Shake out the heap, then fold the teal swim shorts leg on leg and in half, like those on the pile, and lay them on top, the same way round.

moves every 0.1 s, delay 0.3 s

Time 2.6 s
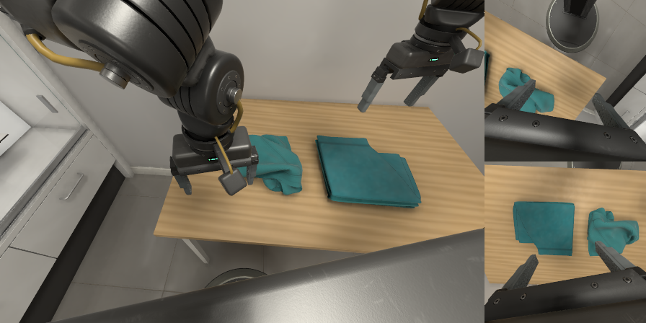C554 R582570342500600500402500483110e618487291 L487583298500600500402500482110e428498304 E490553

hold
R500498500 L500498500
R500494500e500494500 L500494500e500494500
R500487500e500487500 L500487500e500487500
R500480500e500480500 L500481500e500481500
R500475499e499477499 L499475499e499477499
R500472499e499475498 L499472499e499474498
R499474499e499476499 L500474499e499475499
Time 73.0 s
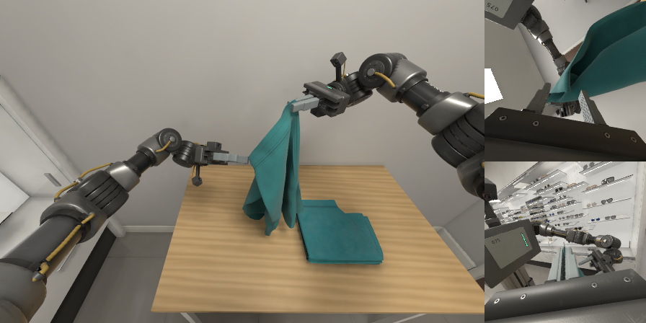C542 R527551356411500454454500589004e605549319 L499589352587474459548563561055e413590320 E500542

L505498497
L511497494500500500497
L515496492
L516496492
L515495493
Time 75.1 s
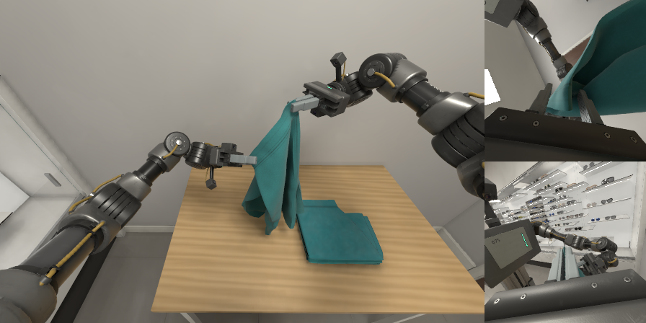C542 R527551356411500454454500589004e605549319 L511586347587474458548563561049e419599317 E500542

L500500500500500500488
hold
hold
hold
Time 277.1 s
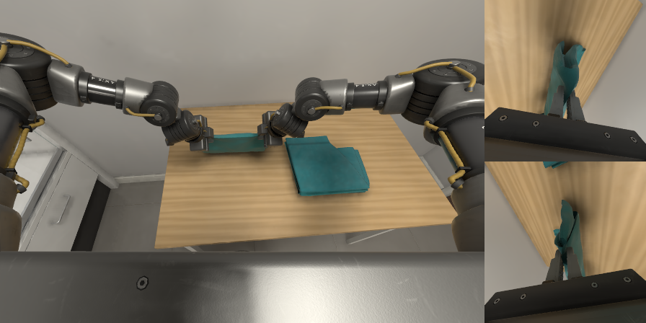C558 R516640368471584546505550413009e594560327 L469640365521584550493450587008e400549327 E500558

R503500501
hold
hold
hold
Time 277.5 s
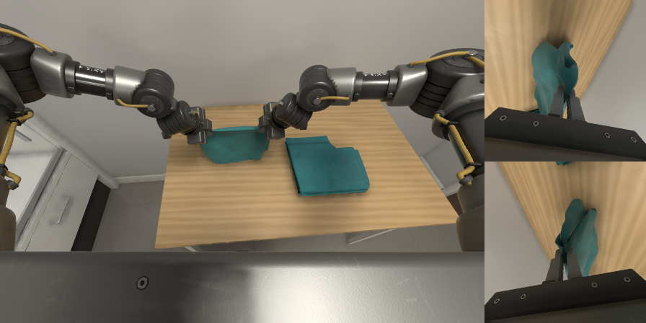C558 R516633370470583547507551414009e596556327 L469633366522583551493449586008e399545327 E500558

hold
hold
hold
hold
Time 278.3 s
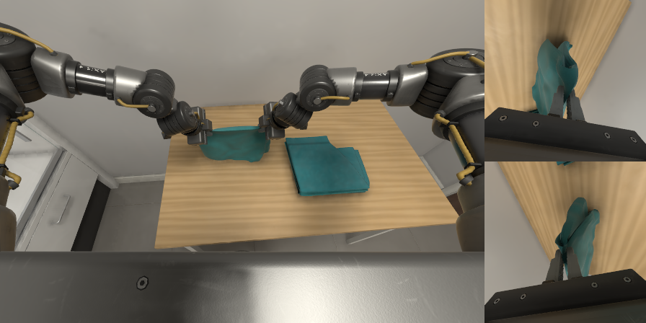C558 R516633370470583547507551414009e596556327 L469633366522583552493448585008e399545327 E500558

hold
hold
hold
hold
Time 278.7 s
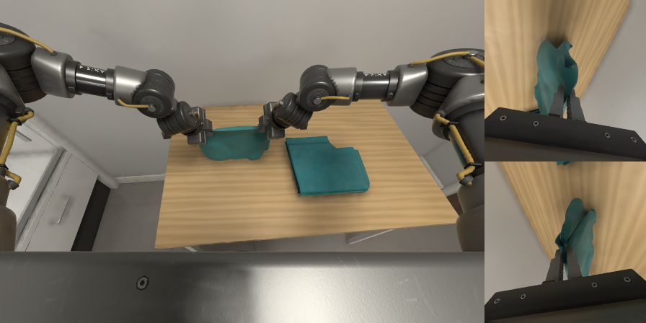C558 R516633370470583547507551414009e596556327 L469633366522583552493448585008e399545327 E500558

hold
hold
hold
hold
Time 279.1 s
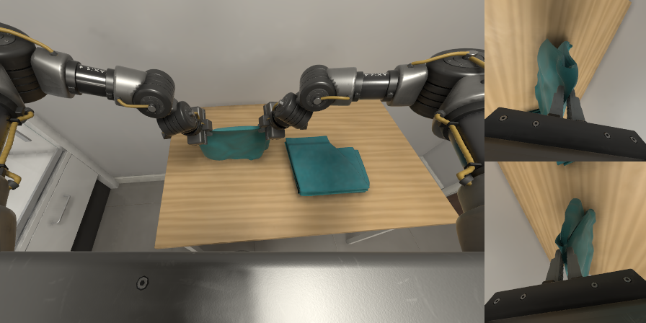C558 R516633370470583547507551414009e596556327 L469633366522583552493448585008e399545327 E500558

hold
hold
hold
hold
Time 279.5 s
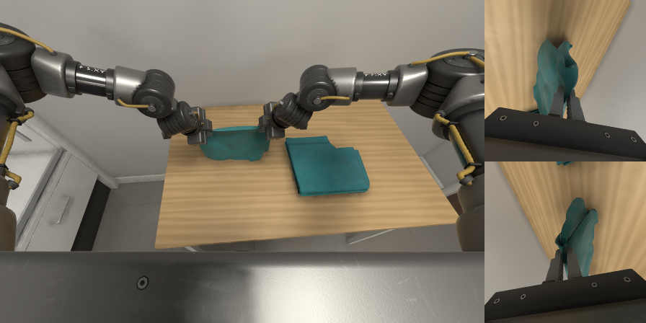C558 R516633370470583547507551414009e596556327 L469633366522583552493448585008e399545327 E500558

hold
hold
hold
hold
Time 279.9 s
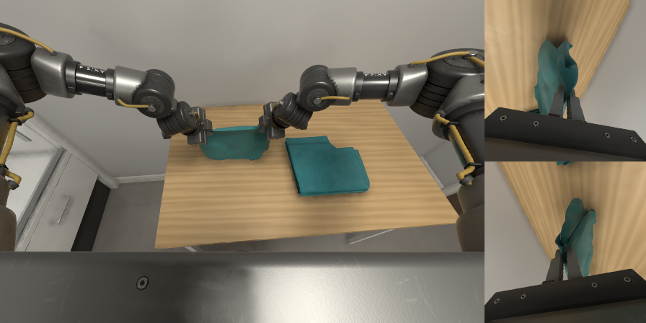C558 R516633370470583547507551414009e596556327 L469633366522583552493448585008e399545327 E500558

hold
hold
hold
hold
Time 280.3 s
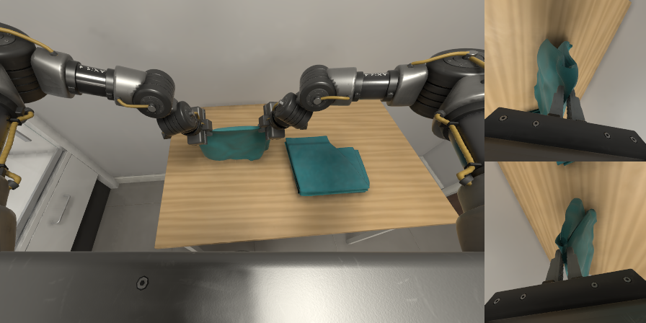C558 R516633370470583547507551414009e596556327 L469633366522583552493448585008e399545327 E500558

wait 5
R502490501502500499500 L498489501501500500500e499491500
R501478501503500500500 L499478502503500500500e499481498
R500470502504500500500 L499470502504501500500
R500470501504500500500e501478501 L500470501504501500500
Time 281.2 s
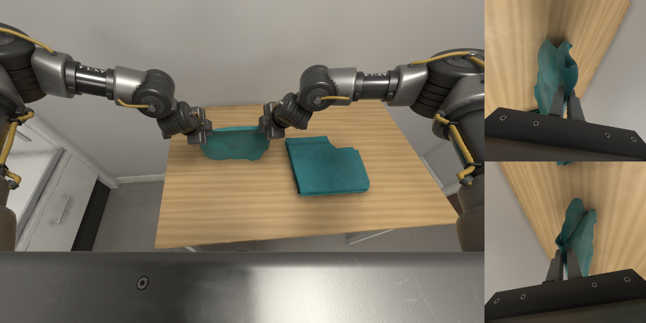C558 R516633370470583547507551414009e596556327 L469633366522583552493448585008e399545327 E500558

R500470502504500500500 L500469502504501500500
R499470503504500501500 L500470503503500500500
R499472503 L500473503503500499500
R500474502502500500500 L500475502
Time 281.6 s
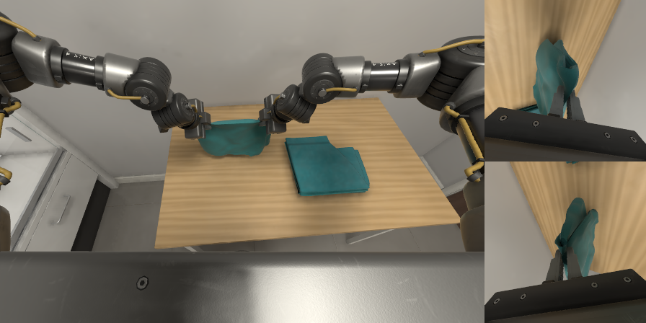C558 R516624370469581551507555417009e596550327 L469624367522581555494445583008e398538326 E500558

R500475501502499500500 L500475501503501500500
R500476501502499501500 L500475501
R500475501502500501500 L500475501503500500500e500481495
R501476501502500501500 L500476501502500499500e499482494
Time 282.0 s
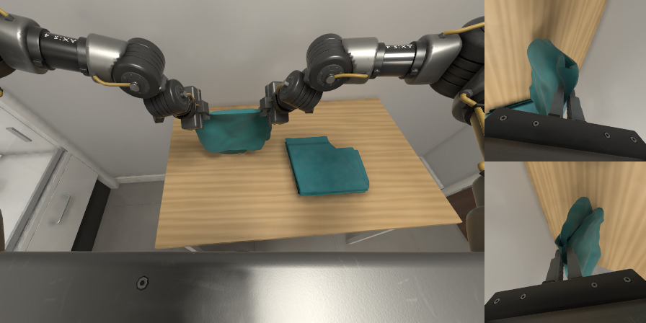C558 R515613371469578554506558419009e596543326 L470613368523578558493442581008e397531325 E500558

R500476501502500500500 L500476501
R500477501502499500500 L499477501502501500500
R500484501 L499485500502500500500
R500494500501500500500 L499494500
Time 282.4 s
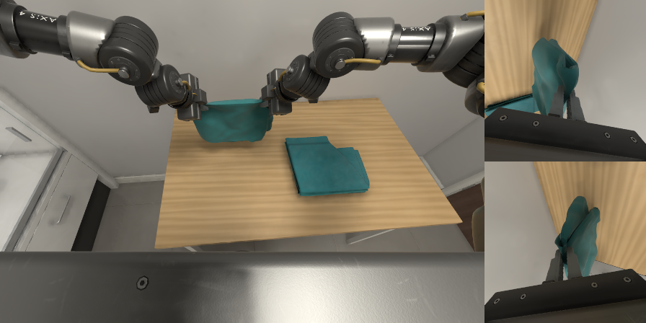C558 R515605372468577555506560420009e598537325 L470605368524577560494440580008e397524323 E500558

R501499500
L500499501
hold
hold
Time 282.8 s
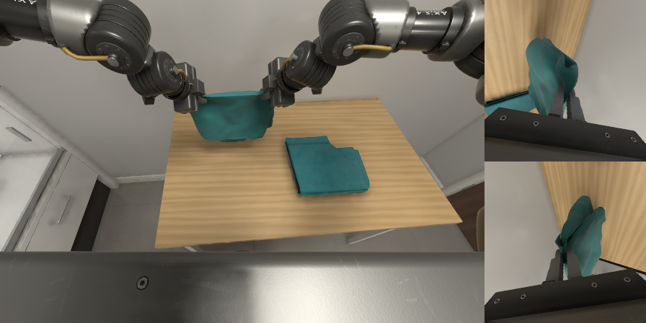C558 R515597373467576556507561421009e598533325 L470597369524576561494439579008e396520322 E500558

hold
hold
hold
hold
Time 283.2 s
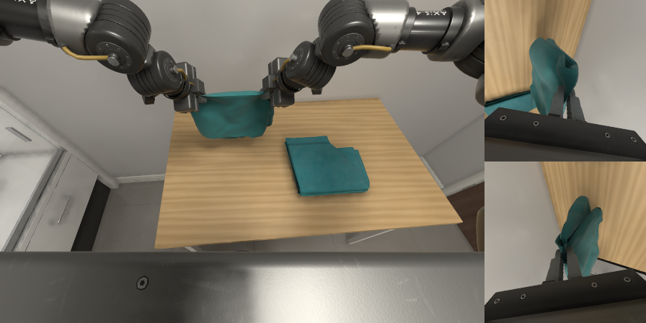C558 R515597372467576557506562422009e598533325 L470597369524576561494439579008e396520321 E500558

hold
hold
hold
hold
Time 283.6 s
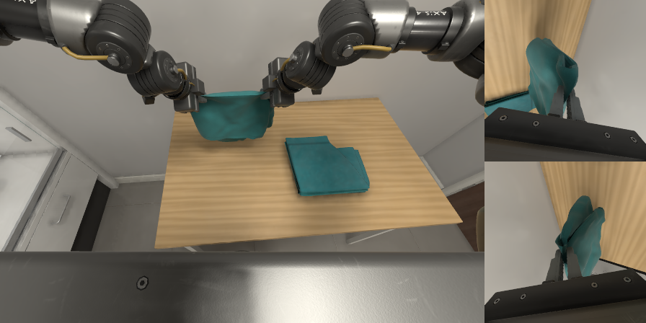C558 R515597372467576557506562421009e598533325 L470597369524576561494439579008e396520321 E500558

hold
hold
hold
hold
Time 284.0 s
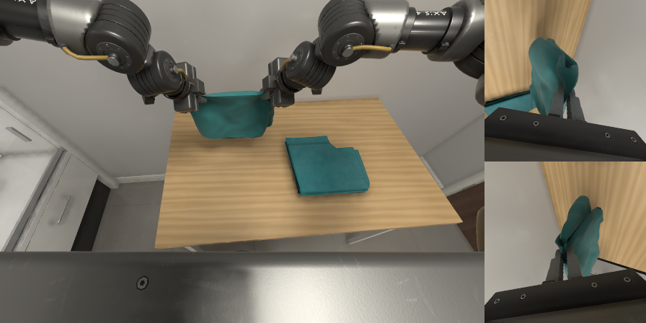C558 R515597372467576557506562422009e598533325 L470597369524576561494439579008e396520321 E500558

hold
hold
hold
hold
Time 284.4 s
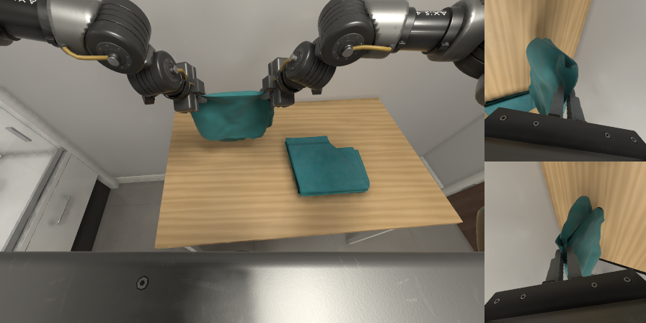C558 R515597372467576557506562421009e598533325 L470597369524576561494439579008e396520321 E500558

hold
hold
hold
hold
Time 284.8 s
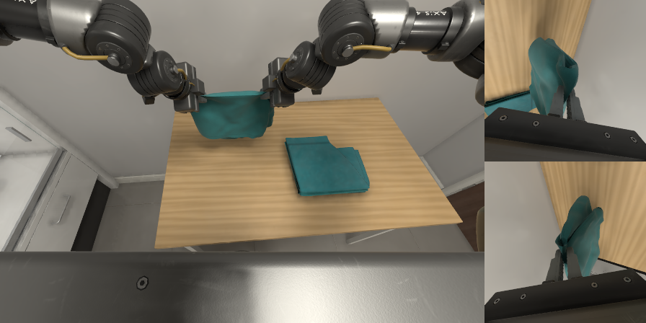C558 R515597372467576557506562421009e598533325 L470597369524576561494439579008e396520321 E500558

hold
hold
hold
hold
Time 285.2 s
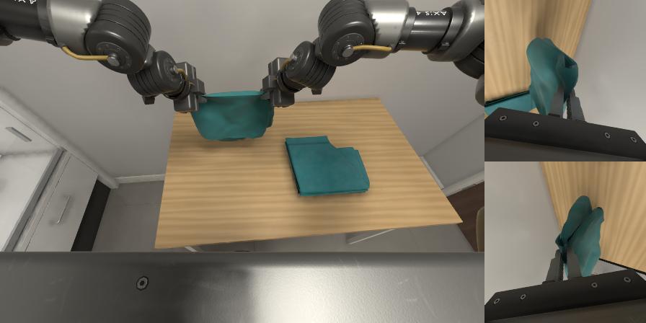C558 R515597372467576557506562421009e598533325 L470597369524576561494439579008e396520321 E500558

hold
hold
hold
hold
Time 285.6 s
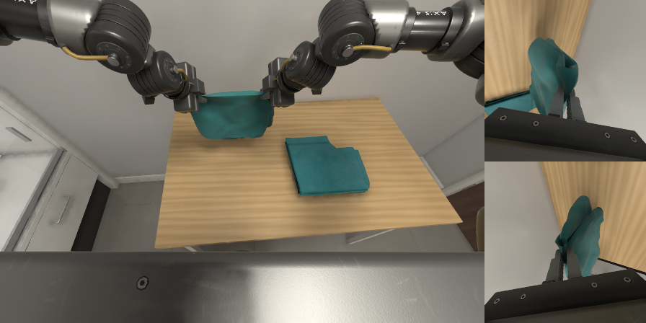C558 R515597372467576557506562421009e598533325 L470597369524576561494439579008e396520321 E500558

hold
hold
hold
hold
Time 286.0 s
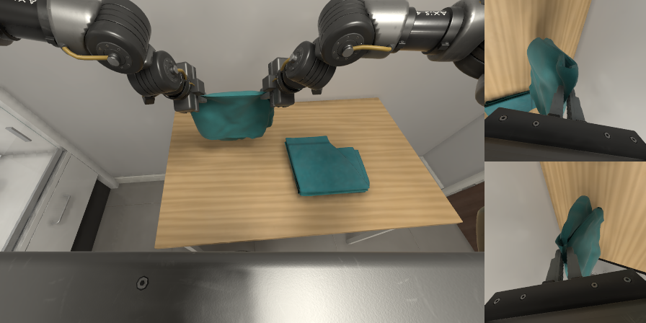C558 R515597372467576557506562421009e598533325 L470597369524576561494439579008e396520321 E500558

hold
hold
hold
hold
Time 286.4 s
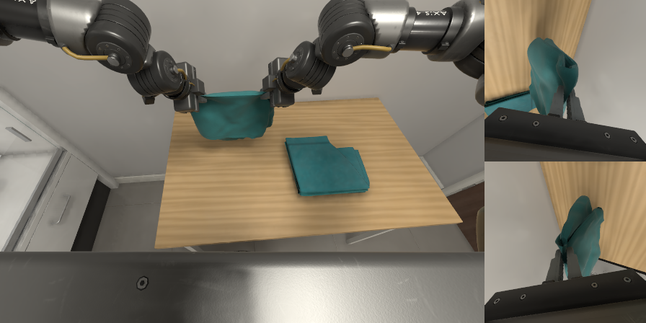C558 R515597372467576557506562421009e598533325 L470597369524576561494439579008e396520321 E500558

B500500498
B500500489
B500500474
L502499499 B500500457
R505500500 B500500445
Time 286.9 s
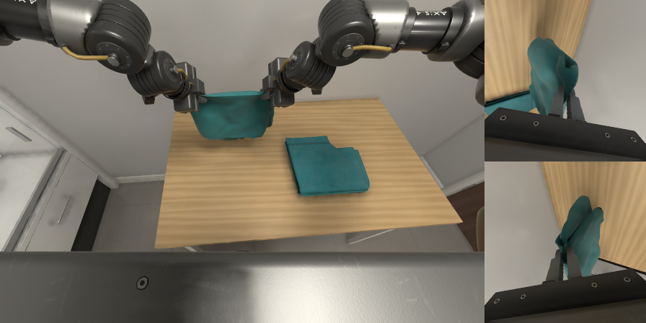C558 R515597372467576557506562421009e598533325 L470597369524576561494439579008e396520321 E500558

L504499500 B500500435
B500500429
L501499499501501500500 B500500427
B500500432
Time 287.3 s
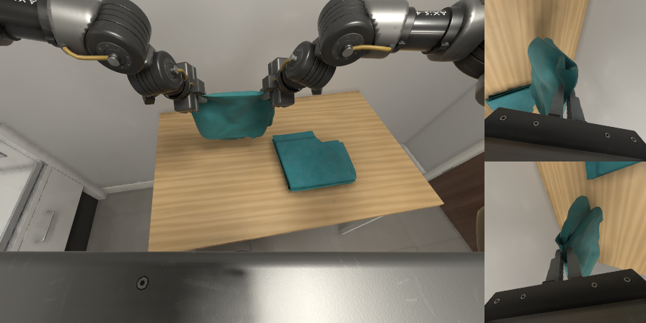C558 R515597372468576557507562421009e598533325 L470597369524576561494439579008e397520321 E500558

B500500438
L498499499500500500500 B500500450
B500500464
R498499499 B501500480
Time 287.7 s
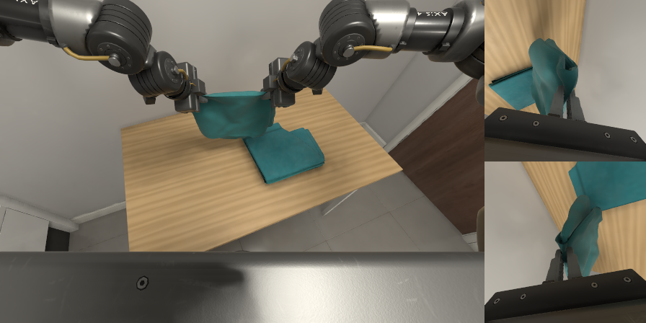C558 R516597372467576557506562421008e598533324 L470597369524575561494438578008e396521321 E500558

L497499499
R497499500 L496499499
hold
L499499499
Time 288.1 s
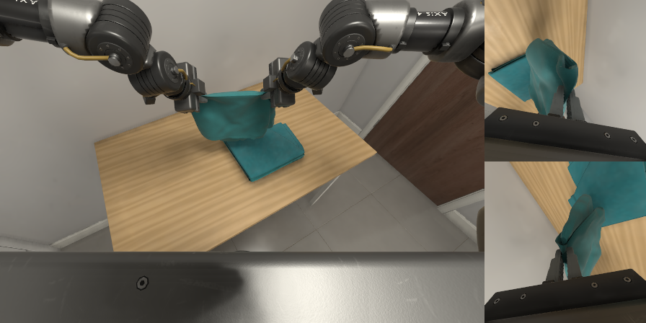C558 R515597372467575557506562422008e598534324 L470597369524575561494438579008e396521322 E500558

hold
hold
hold
hold
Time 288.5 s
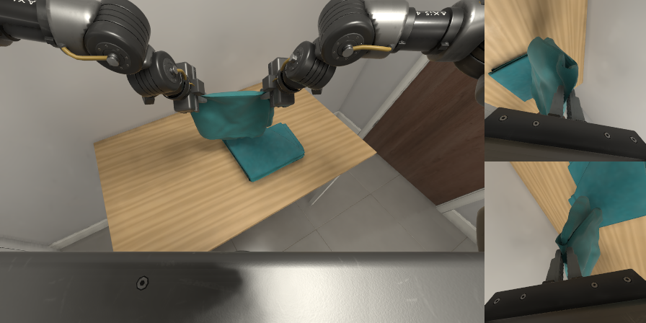C558 R515597372467576557507562422008e598533325 L470597369525575561494438579008e397521321 E500558

hold
hold
hold
hold
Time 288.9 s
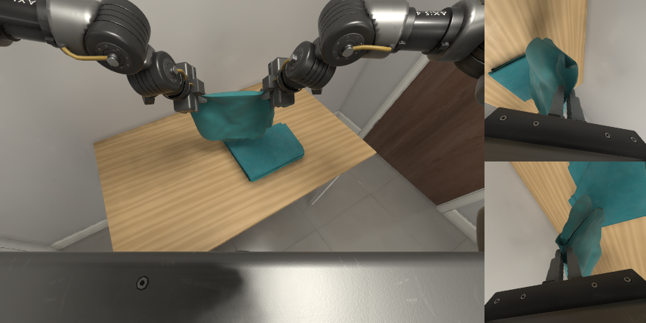C558 R515597372467576557506562422008e598533325 L470597369524575561494438579008e396521321 E500558

hold
hold
hold
hold
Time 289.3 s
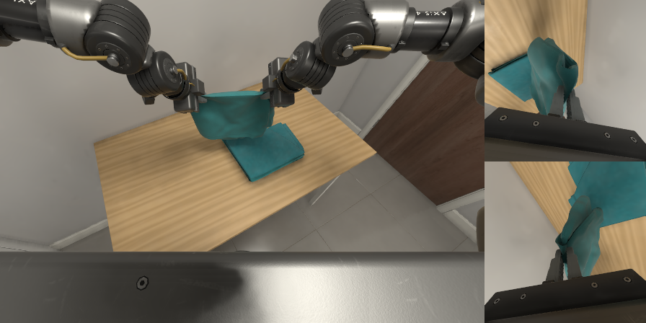C558 R515597372467576557506562422008e598533325 L470597369524575561494438579008e396521321 E500558

hold
hold
R503500512500497501500 L503500507500497500500
R505500525500493501500 L506500515501494500500
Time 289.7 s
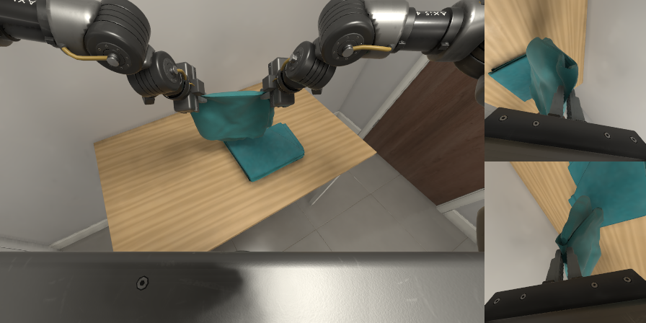C558 R515597372467576557507562422008e598533325 L470597369524575561494438579008e396521321 E500558

R507500534500492501500 L509500520501492500500
R508500534501492501500 L509500521501492500500
R507500534501492501500 L509500521501492500500
R505500533501492501500 L507500520501492500500
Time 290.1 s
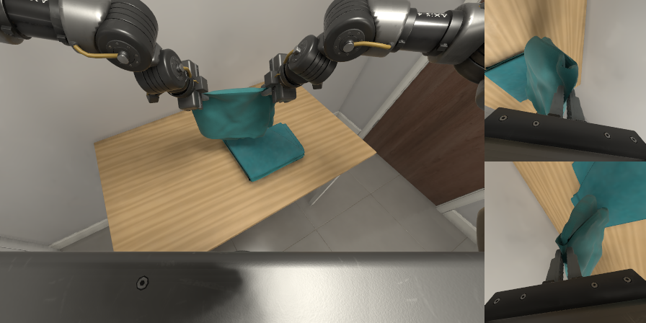C558 R516597377465576555510561422008e600535325 L471597372522575562491438578008e400521323 E500558

R505500533501492500500 L507500520501492500500
R505500532501492500500e494501502 L508500520501493500500
R506499533501492500500e491500503 L509500520501493501500
R506499533501492501500e487501505 L509500520501492501500
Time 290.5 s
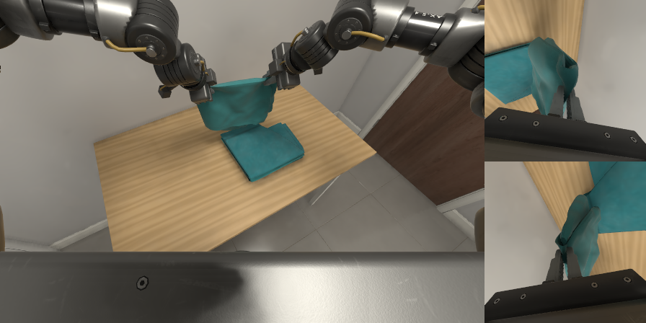C558 R518598390458575551517562423008e601539324 L474598380515575564482438576008e408521326 E500558

R505500533501492501500 L509499520501492500500
R505501532502492500500 L508500519501492500500
R503503528502494500500 L506503517501494500500e522504504
R503506522501496500500 L505506515501495500500e519505503
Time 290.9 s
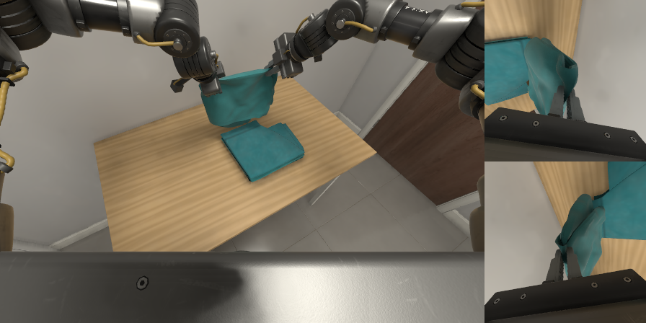C558 R521598403453575546526562426008e596539326 L478598388508575566475437574008e417522328 E500558

R502508519501497500500 L504508513501496500500
R502508518501496500500 L504508512501496500500
R502509519501496500500 L504509512501496500500
R502509519501496500500 L504509513502496501500
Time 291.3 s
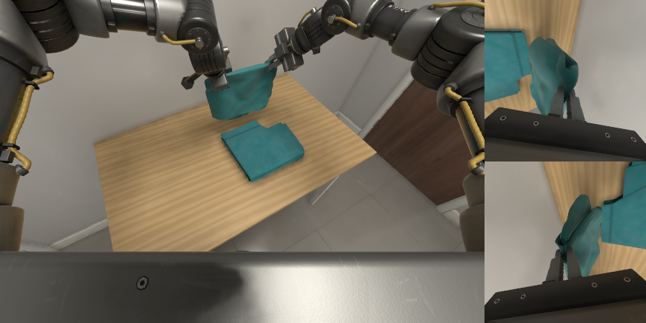C558 R522600414448574543532563429008e588541329 L481600395502574567468437571008e426524330 E500558

R502510519501497500500 L504509513502496501500
R502509517501497500500 L504508512501496500500
R501504511 L502504508
hold
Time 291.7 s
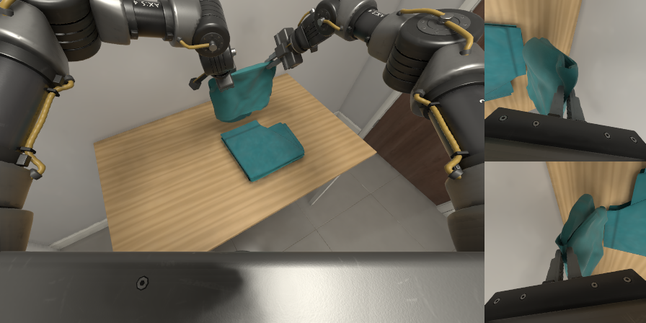C558 R523604422446574540536564432008e577544331 L483604401497574568465436568008e432528331 E500558

R500498501501500500500 L499499499
hold
hold
R501500500
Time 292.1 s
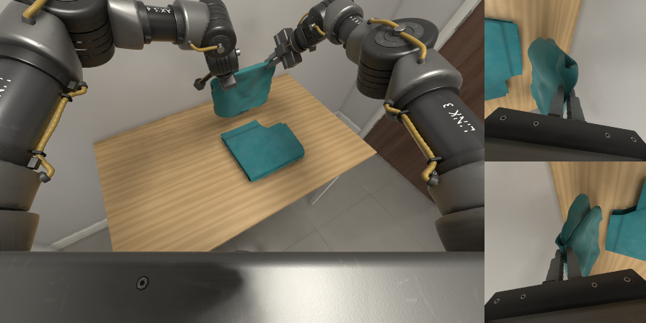C558 R523606426445574539537564433008e565548332 L484606404496574568463436567008e436531331 E500558

hold
hold
hold
hold
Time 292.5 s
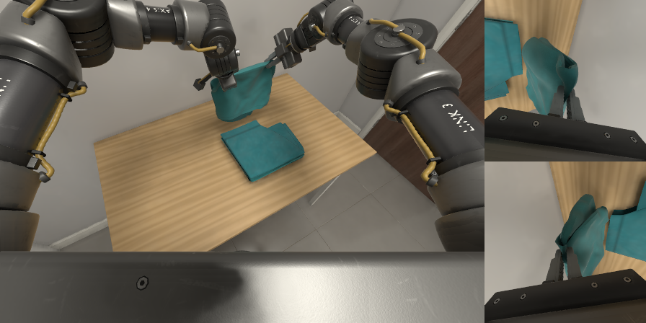C558 R523606426445573539538564433008e565548332 L483606404496574568463436567008e436531332 E500558

hold
hold
hold
hold
